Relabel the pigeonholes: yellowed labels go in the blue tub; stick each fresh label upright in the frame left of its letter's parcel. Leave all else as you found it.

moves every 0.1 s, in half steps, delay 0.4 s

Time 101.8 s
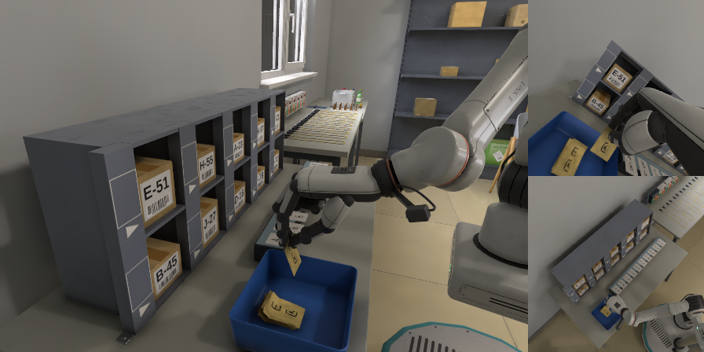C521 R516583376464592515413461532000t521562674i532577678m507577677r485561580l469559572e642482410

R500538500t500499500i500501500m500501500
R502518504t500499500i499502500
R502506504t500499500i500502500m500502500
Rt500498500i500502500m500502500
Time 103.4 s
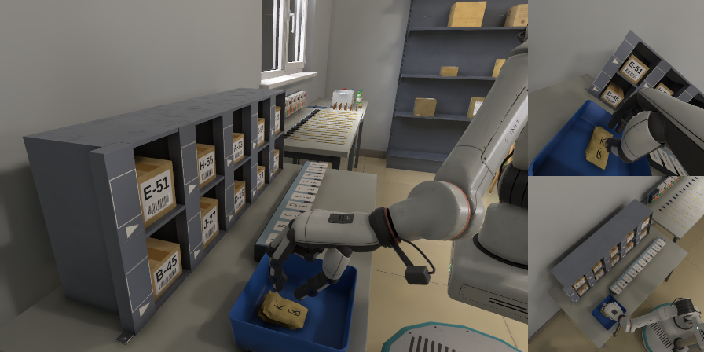C521 R515599370465593513413462532020t521546677i533587678m509587677r486556592l470555584e633486403

R492474515500498500500
R491466531496500500500t500503499
R493472550487506504500t501510497i500496499m500497499r500500498l501501498
R496484566478512509500t500503499i500499500m500500501r500500501l501500500
R501494571473516509500t501508498i500496499m500496499r500500498l500500498
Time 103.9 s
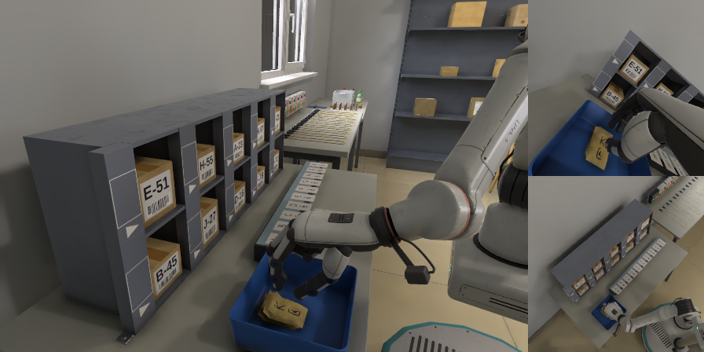C521 R515598371465593513413462532020t521546677i533587678m509587677r486557593l470555585e634485404

R503498570469520508500t501515496i499493498m500493497r500500496l500500496
R503498561469520508500t502518494i499491497m499491496l501501496
R505500556469518508500t499492502i501503501m500502501r500500503l500500502
R505500553469518508500t499484505i501506502m500506503r500500503l500500503
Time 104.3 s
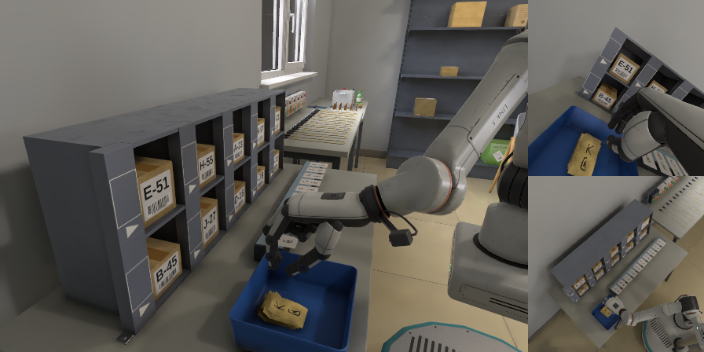C521 R512593382462593504416464542012t522552675i533585677m509586678r486557593l470556584e639483411

R509500556468518507500r500500503
R511500555469518506500r500500502l500500501
R513500558469520506500
R513502560469522504500
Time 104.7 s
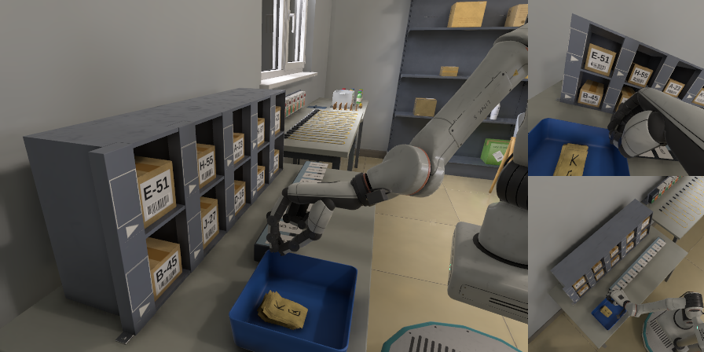C521 R512593394457589486425473561002t522558673i533581677m508581676r486557592l470556583e643481416

R515502559470522503500
R517502563471522505500
R520502566471524505500
R520500566472524502500
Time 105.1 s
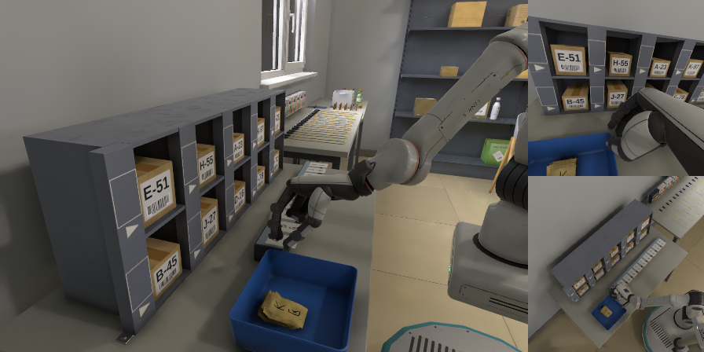C521 R514593405451582471436488576015t522548677i533585678m509585677r486557594l469556584e647480420

R523502567472524502500
R524502568472526502500
R526504567472526502500
R526502567474526501500
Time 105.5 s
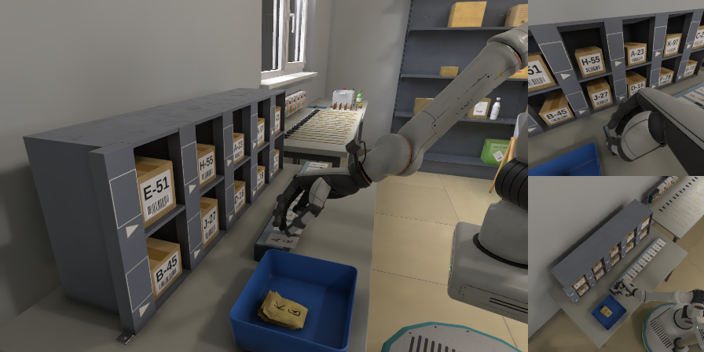C521 R517593418443573462450506587015t522548677i533585678m509585677r486557594l469556584e651480422

R528504571474528501500
R528504573474528501500
R529506570477528502500
R528504567477528502500
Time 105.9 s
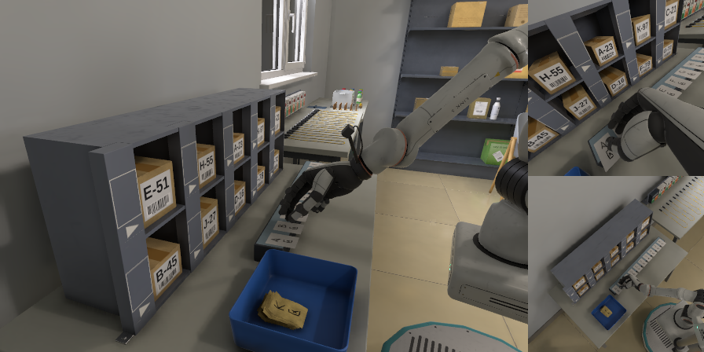C521 R521593433435564459467525591015t522548677i533585678m509585677r486557594l469556584e655479423

R528506562476526501500
R527506560476526501500
R529506559477528502500
R527506556477528502500
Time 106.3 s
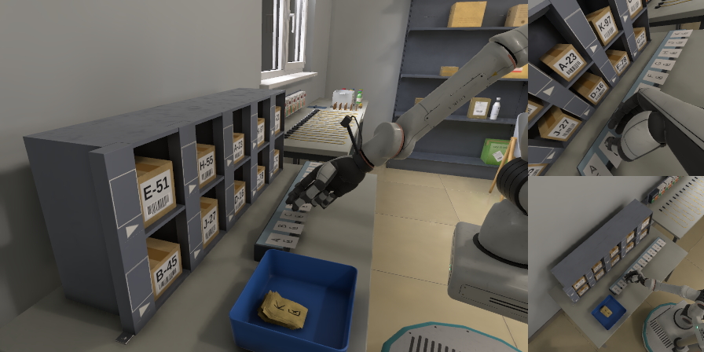C521 R526593449425555462487544589015t522548677i533585678m509585677r486557594l469556584e658479423

R529506555476526501500
R529504555475528499500
R531504554475530499500
R531502554476530501500
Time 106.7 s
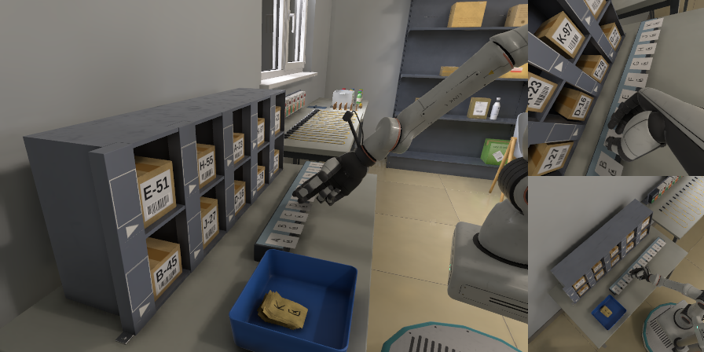C521 R531593462417547468503560580015t522548677i533585678m509585677r486557594l469556584e659479424

R531502554476528501500
R531502550478528500500
R531502550477530498500
R531500550477530498500
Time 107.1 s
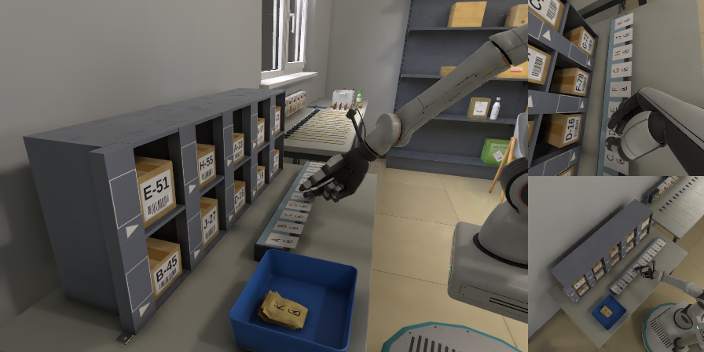C521 R537594474412541478519575564015t522548677i533585678m509585677r486557594l469556584e659479424

R532500547478528500500
R533500546478530500500
R531500545479530497500
R532500543479530497500
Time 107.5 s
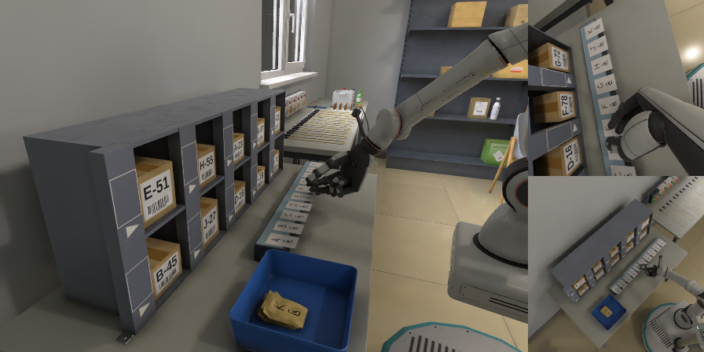C521 R543594486408539491532584543015t522548677i533585678m509585677r486557594l469556584e658479425

R532498543479530497500
R533498542480532496500
R533498540482532495500
R530498534482528495500
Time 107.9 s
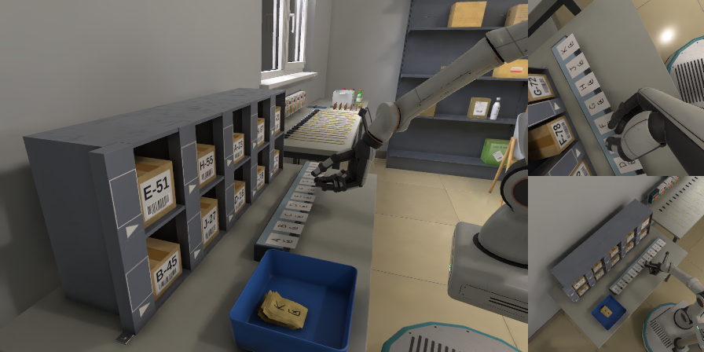C521 R550594498409540505541589520015t522548677i533585678m509585677r486557594l469556584e657479426

R525496530488522497500
R519498522492516497500
R511498513495512498500
R505500506
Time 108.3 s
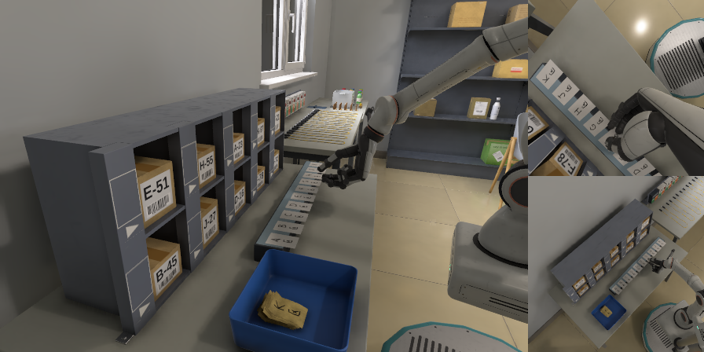C521 R557594507413545520545589496015t522548677i533585678m509585677r486557594l469556584e656480428

hold
hold
hold
hold
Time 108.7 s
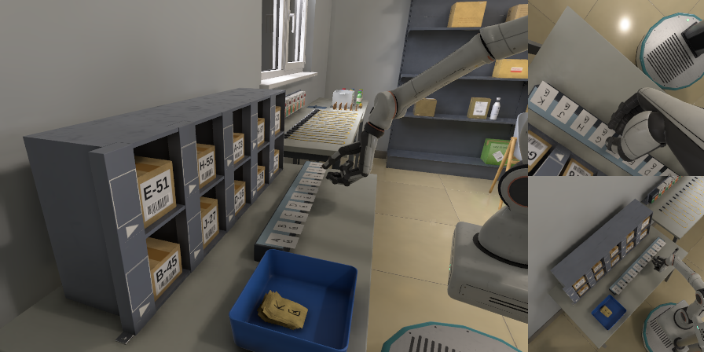C521 R561594512417548527546588485015t522548677i533585678m509585677r486557594l469556584e656480429

hold
R501498497
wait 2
R500500500
hold
R500502500
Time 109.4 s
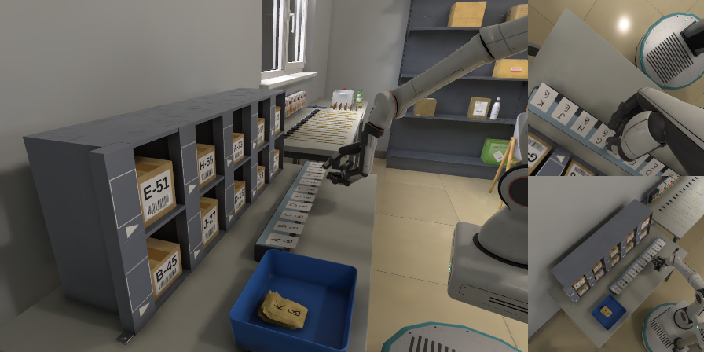C521 R561594512417548527546588485015t522548677i533585678m509585677r486557594l469556584e656480429

R500516500
R500532500
R498544501500502500500
R495546503
R489538505
R481526507t500503500i500499500m500499500
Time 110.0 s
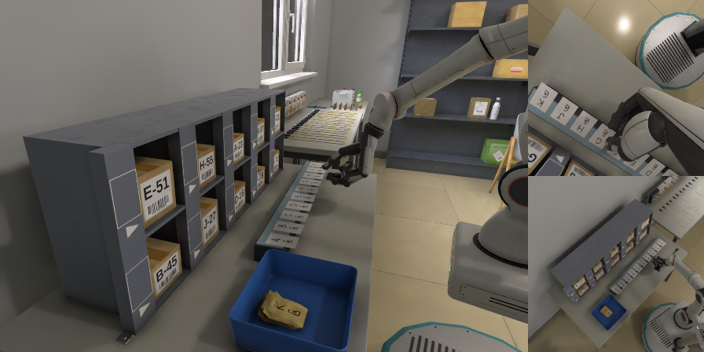C521 R561597512417548527546587485015t522548677i533585678m509585677r486557594l469556584e654480431

R478510509t500506500i500496500m500496500
R479504508
R488502503t500505500i500496500m500496500
Rt499504500i500496500m500496500
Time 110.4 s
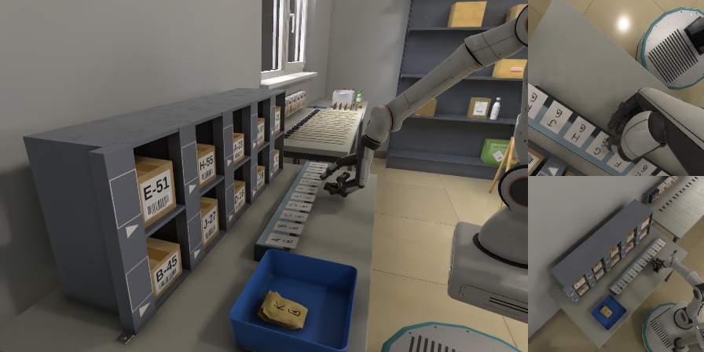C521 R559606513417548528546588485015t522548677i533585678m509585677r486557594l469556584e649481436

Rt499504500i500496500m500496500
R502498499t500499500i500495500m500496500
R500496500t500502499i500499500m501500500
R500494500m500501500r500500499
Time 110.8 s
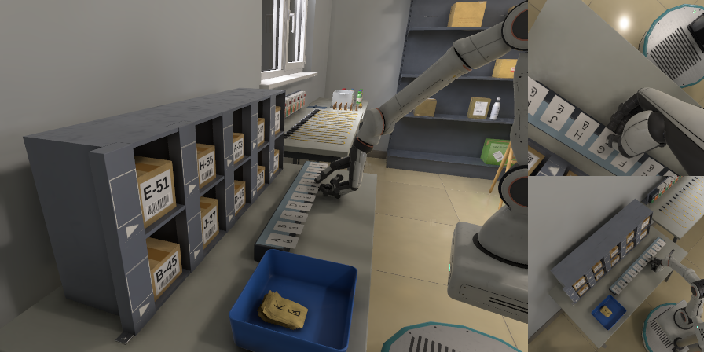C521 R555607514417549528546587485004t522555677i534580678m509580678r486557594l469556584e646482438

R498492501r500501498l501500499
R496488502i500501500
R495484503r500500498l501500499
R495480503500500500500l500500499
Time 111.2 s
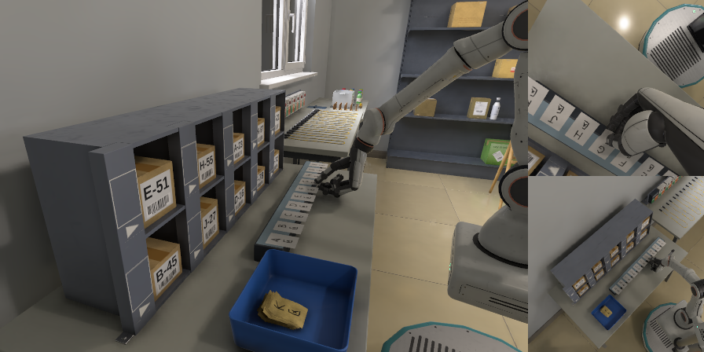C521 R555607514417548527546587485001t522555677i534577678m509578678r486557594l469556584e647482438

R495474503
R495466503
R493456503
R492450506
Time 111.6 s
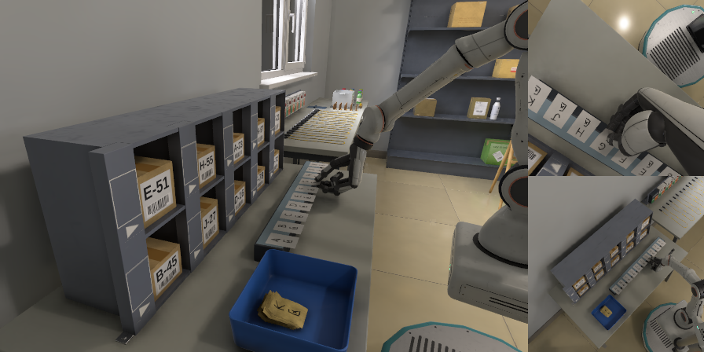C521 R554604514417549527546587485000t522557676i534578678m509578677r486557592l470556583e648481437

R485450516503500512500
R477460526509500522500
R475468532511500528500
R479472530512502530500
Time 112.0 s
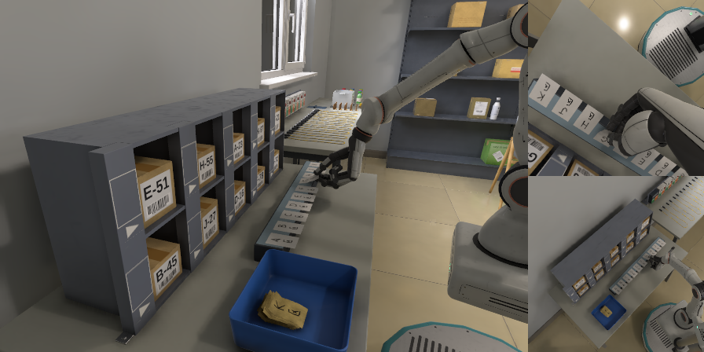C521 R553596515417549527546587485000t522557676i534578678m509579678r486557591l470556583e650481434

R483476528512502530500
R484480527511502528500
R484482527510502526500
R485482525509502524500
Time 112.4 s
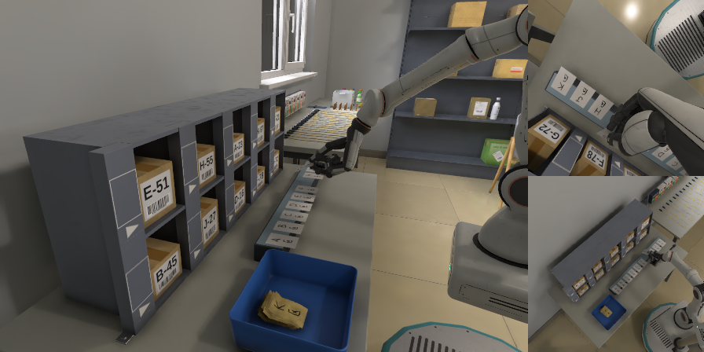C521 R547587521411533530531594489000t522557676i534578678m509579678r486557591l470556583e651481434

R485482525510502526500
R482480527510502526500
R482482527510500526500
R482480527511502528500
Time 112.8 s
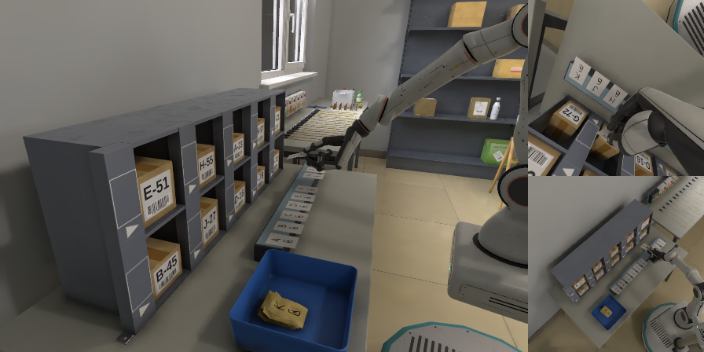C521 R541581527406512533511599496000t522557676i534578678m509579678r486557591l470556583e650481437

R486486522510502522500
R492490515507502514500
R497494508504502509500
R500496504
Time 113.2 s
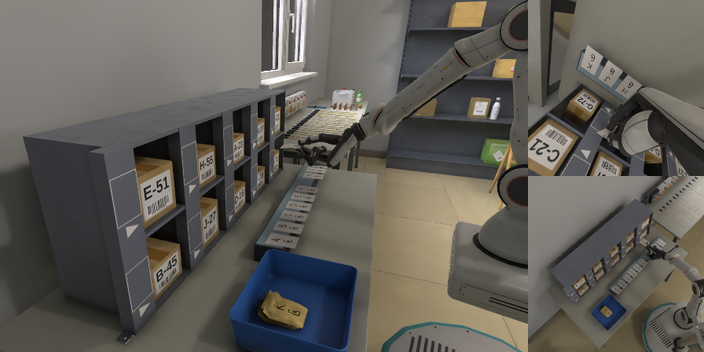C521 R536576532406490533491600503000t522557676i534578678m509579678r486557591l470556583e646483443

hold
hold
hold
R490504503502500513500
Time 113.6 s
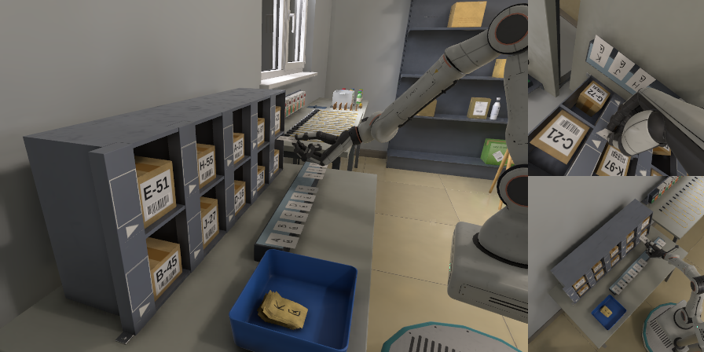C521 R534573535408480534481598507000t522557676i534578678m509579678r486557591l470556583e644484445

R478508506505500524500
R476512509507502528500
R480512510506502526500
R486524507503502516500
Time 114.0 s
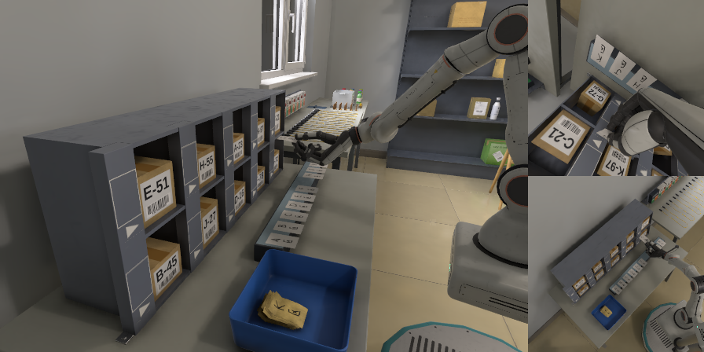C521 R534573535408478534480598508000t522557676i534578678m509579678r486557591l470556583e643485447

R489534505502500504500
R492526502498500492500
R496514500494500483500
R499508498490500478500
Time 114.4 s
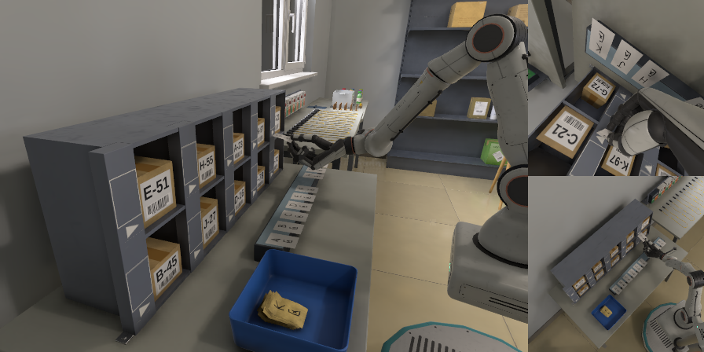C521 R529575537415460534462592511000t522557676i534578678m509579678r486557591l470556583e635490456

R500506500489500477500
R500508500491500478500
R500506500491500478500
R500508500491500478500
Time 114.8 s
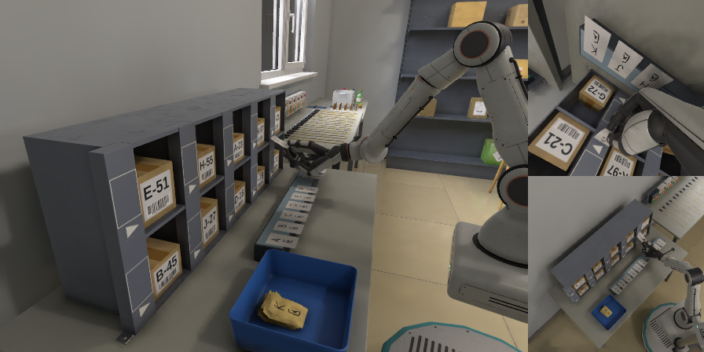C521 R527580538412468535469595509000t522557676i534578678m509579678r486557591l470556583e635490456

R498506501491500478500
R497508499491500478500
R496506502491500478500
R496506502490500480500
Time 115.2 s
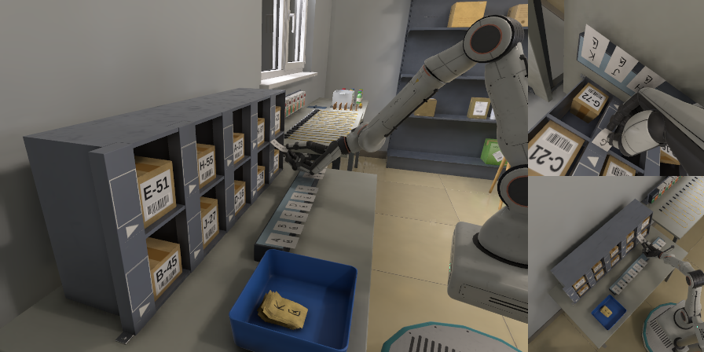C521 R527584538408486536486599502000t522557676i534578678m509579678r486557591l470556583e637488452

R498506501490502480500
R498506501493502481500
R496502502494500483500
R494504501490500480500
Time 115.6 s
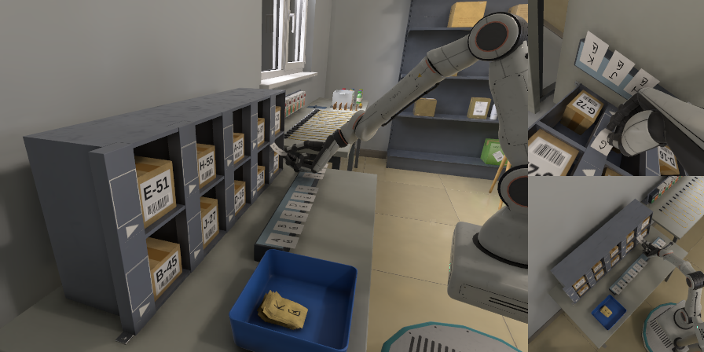C521 R526587538407504536503600497000t522557676i534578678m509579678r486557591l470556583e637487450

R496506500490500478500
R494504501491500478500
R492502502491500476500
R490500503490500474500
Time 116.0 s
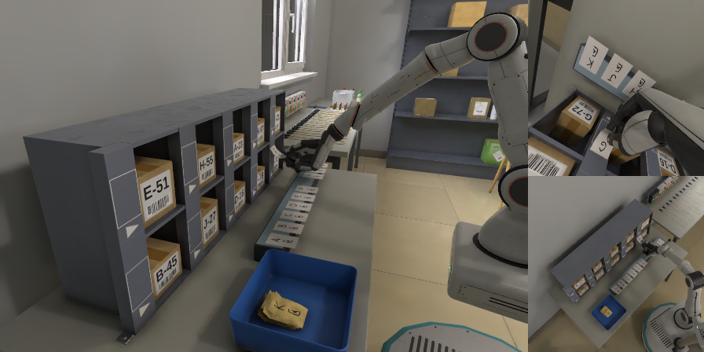C521 R525589539409520535518598491000t522557676i534578678m509579678r486557591l470556583e635488451

R490502503490500474500
R488502503491500476500
R482502504491500476500
R479502508491500482500
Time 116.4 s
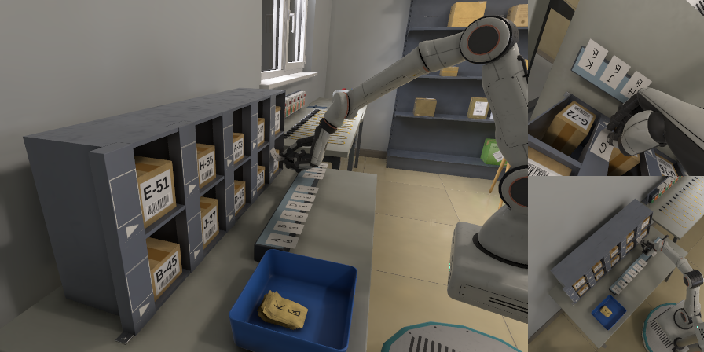C521 R524591539414538533535592485000t522557676i534578678m509579678r486557591l470556583e631490453

R478504509
R480504505
R487502504
R492500502
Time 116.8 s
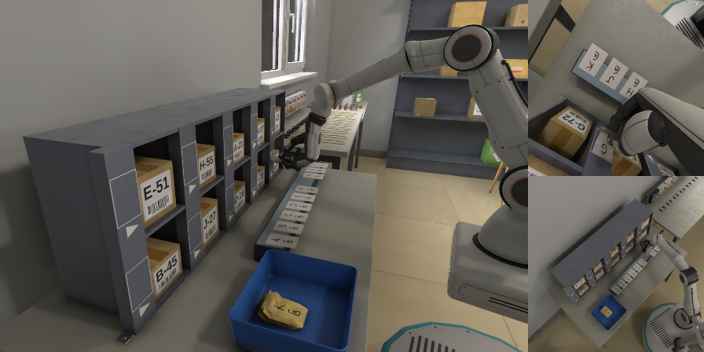C521 R521592540423556530552583479000t522557676i534578678m509579678r486557591l470556583e623496458

R496500500
hold
hold
R504500500502500499500
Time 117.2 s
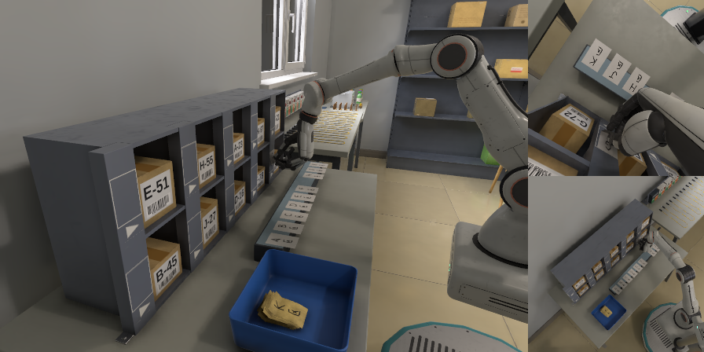C521 R517594542424558530553582478000t522557676i534578678m509579678r486557591l470556583e620498460

R505502502504500498500
R505502502505500497500
R504500503505500497500
hold
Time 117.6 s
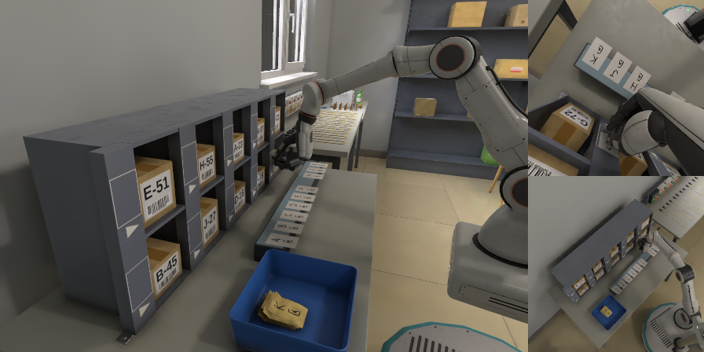C521 R517594542424557530553582478000t522557676i534578678m509579678r486557591l470556583e620498459

R498500501
R496500502
R496498502
R495496503
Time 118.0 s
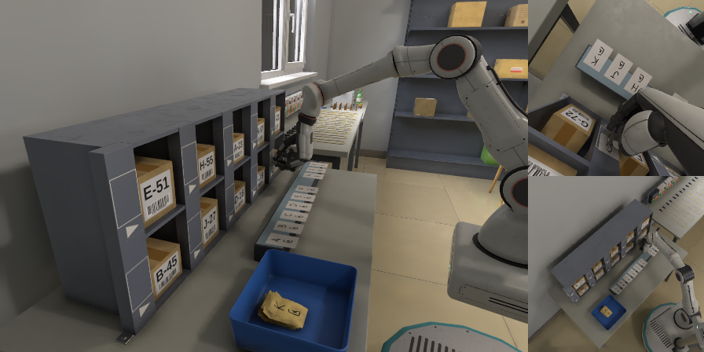C521 R517594542425558532555582481001t521556676i534578678m509580678r486557591l470556583e620498459

R493498503
Rm500499500
hold
hold
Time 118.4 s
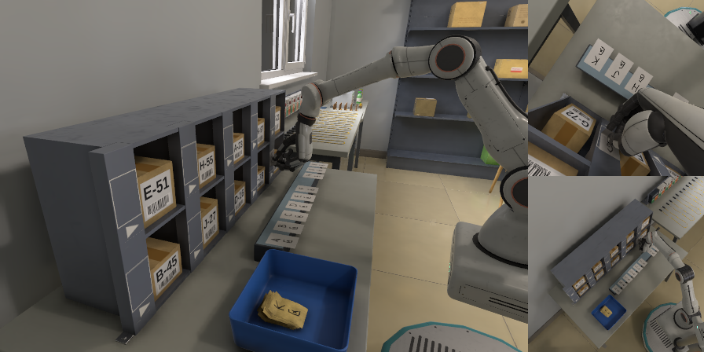C521 R516595542425558531555582481000t521558676i534578678m509579678r486557591l470556583e619499459

R504500500
R513500498
R516498497
R513496496
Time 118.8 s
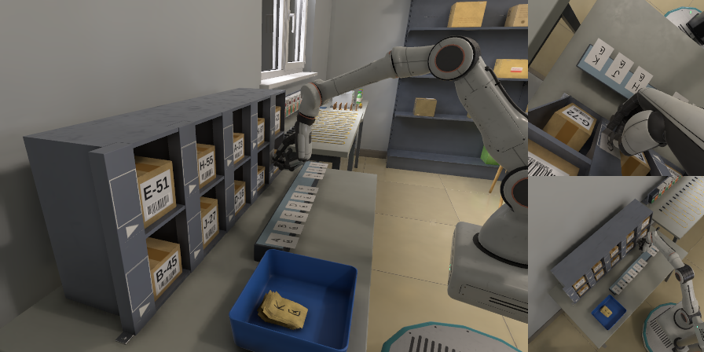C521 R516594543425558532555582481000t521559675i534578678m509579678r486557591l470556583e619499459

R509498496
R505498497
R503500501498502501500
R501504502
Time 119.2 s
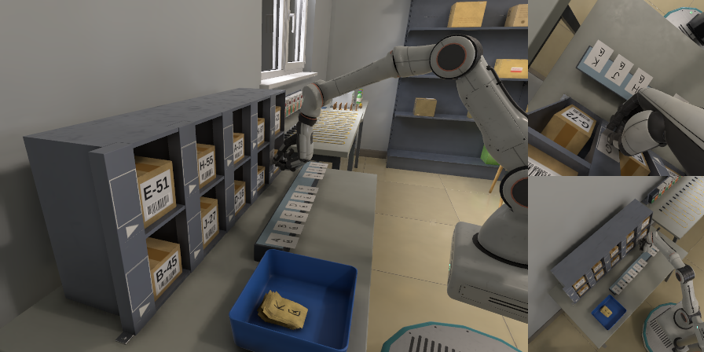C521 R518594542425558532554582481000t521558676i534579678m509578678r486557591l470556583e621498459

R501506502496500502500
R501506502
R504506503496500502500
R504504503496500502500
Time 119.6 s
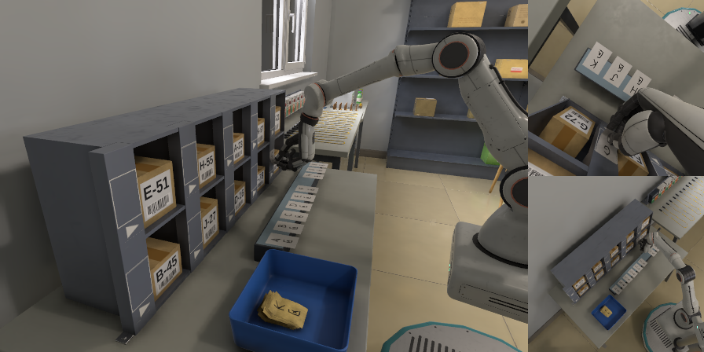C521 R519595542425558532554582480000t521557676i534579678m509578678r486557591l470556583e621498459

R499502503
R496500502498500501500
hold
R501498502
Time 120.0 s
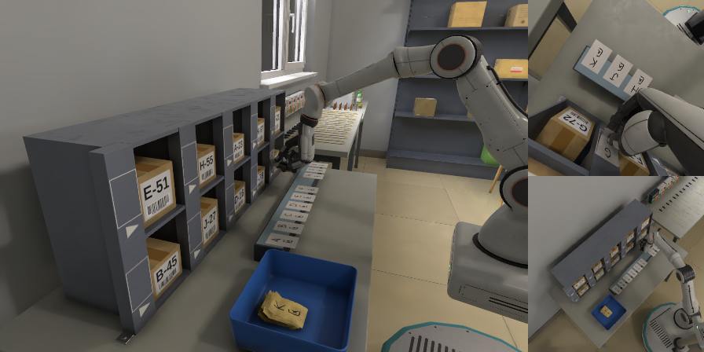C521 R519596543424558530553582478001t521556676i534579678m509579678r486557591l470556583e621498460

hold
hold
hold
R502502499502500499500
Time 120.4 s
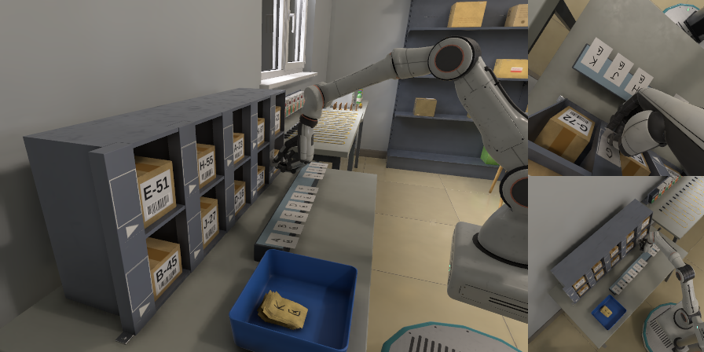C521 R518597543424558530553582477002t521556676i534579678m509579678r486557591l470556583e620499461

R502504499
R503506501502500499500
R503506501502500499500
R503508501502500499500t501502500
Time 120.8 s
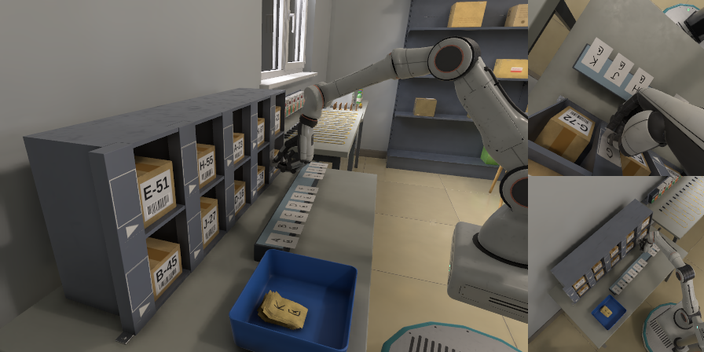C521 R518597543424558530553582477002t521556676i534579678m509579678r486557591l470556583e620499461

R503510501502500499500
hold
Ri500499500
hold
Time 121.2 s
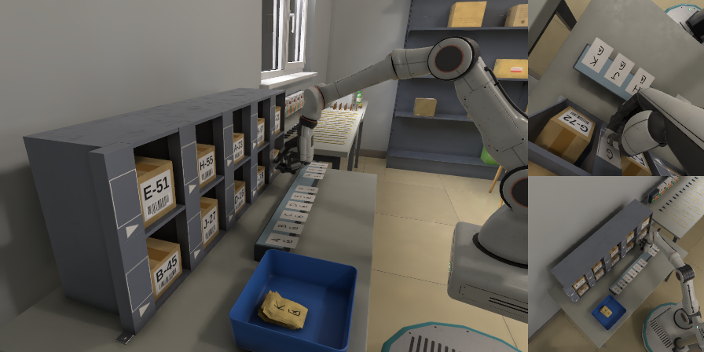C521 R518598543424557531553582479002t521555677i534579678m509579679r486557591l470556583e620499460

hold
R501496497507500497500
R501494497514500493500
R500492496517500494500
